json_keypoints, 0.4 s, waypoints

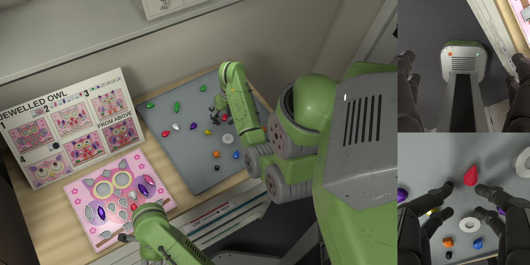R 226 -552 46, 1 1 -100, -98 -20 -1, 30, tips 18 -23 147, 18 23 147, -18 23 146, -18 -24 147. L 388 5 135, 0 0 -100, 0 -100 0, 126, tips 18 74 147, 18 -74 147, -18 -74 147, -18 74 147. Base. Camera 291 284 1224, 2 -54 -84, -99 -11 5
{"right": {"points": [225.2, -553.3, 165.7, 250.5, -546.7, 45.9, 201.5, -556.9, 45.4], "thumb": [18.3, -22.9, 146.9], "index": [18.4, 23.2, 146.7], "middle": [-18.4, 23.2, 146.5], "ring": [-18.4, -23.5, 146.6]}, "left": {"points": [388.7, 5.2, 255.4, 388.4, -67.8, 135.3, 388.4, 78.3, 135.4], "thumb": [18.4, 74.0, 146.6], "index": [18.4, -74.1, 146.5], "middle": [-18.4, -74.1, 146.5], "ring": [-18.4, 74.1, 146.5]}, "base": [0.0, 0.0, 0.000]}

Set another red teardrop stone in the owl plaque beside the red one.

{"right": {"points": [216.9, -564.6, 157.2, 242.0, -559.0, 37.3, 191.9, -569.5, 37.2], "index": [18.4, 23.3, 146.7], "middle": [-18.4, 23.3, 146.4], "ring": [-18.4, -24.1, 146.5]}, "left": {"points": [388.9, 6.3, 255.6, 388.7, -66.7, 135.5, 388.6, 79.4, 135.6]}, "base": [-0.1, -0.3, -0.001]}
